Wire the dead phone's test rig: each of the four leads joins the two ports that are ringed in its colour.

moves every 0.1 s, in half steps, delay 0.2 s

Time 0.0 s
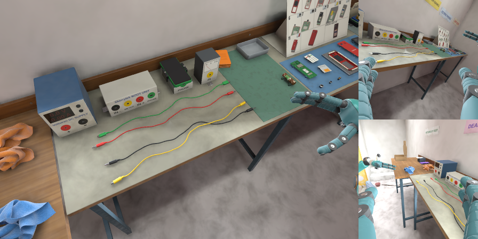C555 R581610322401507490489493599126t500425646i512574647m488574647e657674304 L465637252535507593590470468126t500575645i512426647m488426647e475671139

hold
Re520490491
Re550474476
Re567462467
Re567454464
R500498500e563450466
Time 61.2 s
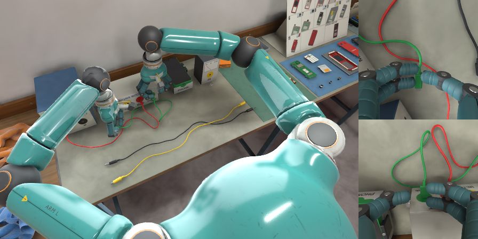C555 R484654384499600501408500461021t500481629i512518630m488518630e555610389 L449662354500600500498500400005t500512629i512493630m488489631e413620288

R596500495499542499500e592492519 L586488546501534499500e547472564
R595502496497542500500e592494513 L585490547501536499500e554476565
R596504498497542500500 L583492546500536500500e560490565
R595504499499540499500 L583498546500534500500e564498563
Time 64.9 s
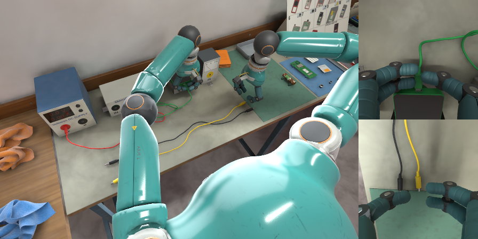C555 R567660386500600500448500585021t500481629i512518630m488518630e640601372 L509662399500600499409500459005t500512629i512493630m488489631e477614333

L492500512
L492500514
L490502516
L489502517
L488502519
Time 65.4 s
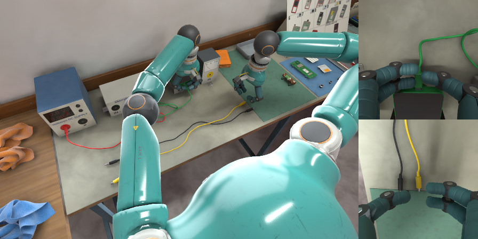C555 R567660386500600500448500585021t500481629i512518630m488518630e640601372 L509662400500600499409500459005t500512629i512492630m488490631e478613333

L489502517
L490502516
R499502504
hold
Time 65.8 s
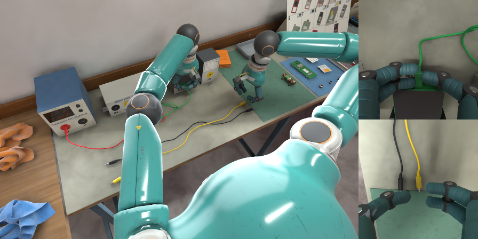C555 R567660385500600500448500585021t500481629i512518630m488518630e640601372 L508662401500600499409500459005t500512629i512492630m488490631e480613334

hold
L489502517t500480486i500515490m500518490
hold
hold
L488502519
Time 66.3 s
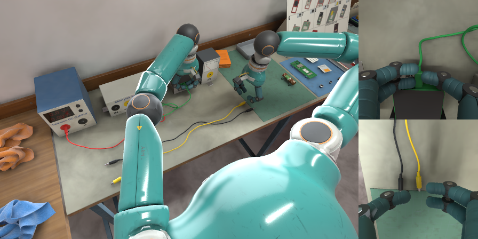C555 R567659385500600500448500585021t500481629i512518630m488518630e640601372 L508662401500600499409500459005t500513630i512493630m488490631e480613334

L485502519
L485502519
hold
hold
L484502520
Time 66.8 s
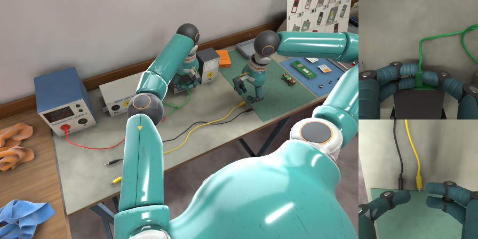C555 R567659385500600500448500585021t500481629i512518630m488518630e640601372 L508662401500600499409500459004t500513630i512493631m488490631e481613334

L481502520
hold
hold
L492502509
L499500499
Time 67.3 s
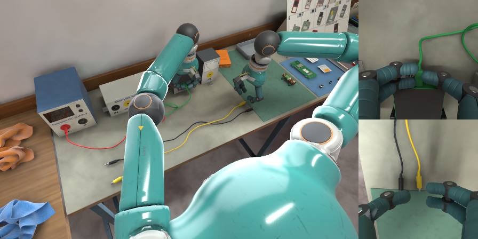C555 R567659385500600500448500585021t500481629i512518630m488518630e640601372 L508662401500600499409500459005t500513630i512493631m488490631e481613334

L501502496
hold
hold
hold
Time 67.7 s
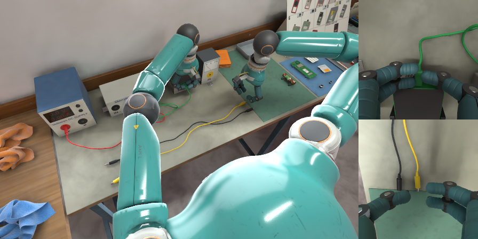C555 R567660386500600500447500585021t500481629i512518630m488518630e640601372 L508662401500600500409500459004t500512630i512493631m488490632e478613334

L500500500t500480485i500516489m500519488
Lt500483488i500512491m500515490
L499500499t500494495i500502496m500504495
L499498499t500506500i500491499m500494498
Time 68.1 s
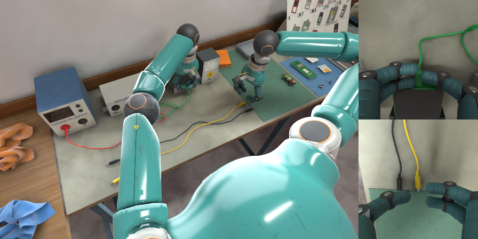C555 R567660386500600500448500585021t500481629i512518630m488518630e640601372 L508661401500600500409500459004t500512630i512492631m488489632e478613334

L500490497t500509501i500489499m500491499
L500480497500498500500t500510502i500489501m500491500
L497466497500490500500t500505500i500494501m500495501
L493458490500480500500t500501499m500499500
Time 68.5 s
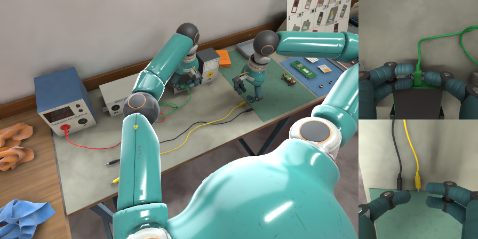C555 R567660386500600500448500585021t500481629i512518630m488518630e640601372 L508659400500600500409500458020t500520630i512483630m488482630e478612333

L479464467500470500500e442482489
L463478443499464499500e403494480
L451490426499464499500e387500467
L450496419499464499500e393504462
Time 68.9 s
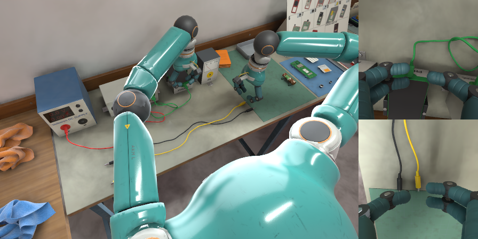C555 R567660386500600500448500585021t500481629i512518630m488518630e640601372 L505653396500600500417500444023t500521629i512481631m488480630e473609332

L451498418499462499500e404508459
L451504418497462500500e411500451
L450502419497464500500e419486448
L451502418497464500500e424490444
